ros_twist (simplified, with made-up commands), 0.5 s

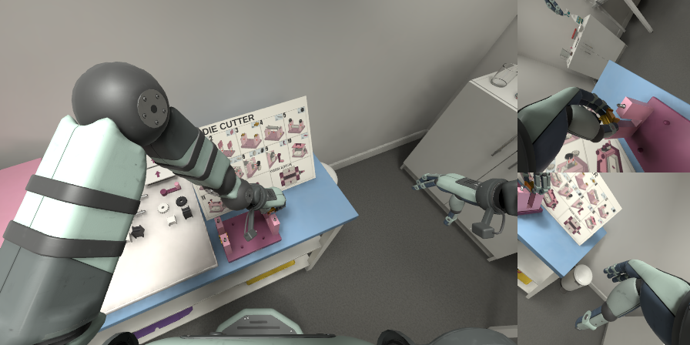R 389 -413 240, 2 -1 -100, 94 34 1, 81, tips 13 -10 103, 18 89 104, 4 90 105, -10 90 102. L 435 -38 120, 15 8 -99, -37 93 1, 21, tips 13 -24 104, 18 -57 105, 4 -57 104, -11 -53 102. Base. Head 0 55. Camera 126 -4 743, 58 0 -82, -1 -100 0

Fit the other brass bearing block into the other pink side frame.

right_twist: {linear: {x: 0.000, y: 0.000, z: 0.000}, angular: {x: 0.00, y: 0.00, z: 0.00}}
right_gripper: {position: 0.081}
right_thumb: {thumb_x: 0.000, thumb_y: 0.000, thumb_z: 0.000}
right_index: {index_x: 0.000, index_y: 0.000, index_z: 0.000}
right_middle: {middle_x: 0.000, middle_y: 0.000, middle_z: 0.000}
right_ring: {ring_x: 0.000, ring_y: 0.000, ring_z: 0.000}
left_twist: {linear: {x: -0.004, y: -0.002, z: -0.019}, angular: {x: -0.03, y: 0.06, z: -0.02}}
left_gripper: {position: 0.006}
left_thumb: {thumb_x: 0.000, thumb_y: 0.000, thumb_z: 0.000}
left_index: {index_x: 0.000, index_y: 0.000, index_z: 0.000}
left_middle: {middle_x: 0.000, middle_y: 0.000, middle_z: 0.000}
left_ring: {ring_x: 0.000, ring_y: 0.000, ring_z: 0.000}
cmd_vel: {linear: {x: 0.000, y: 0.000}, angular: {z: 0.000}}
head: {pan: 0.00, tilt: 0.00}
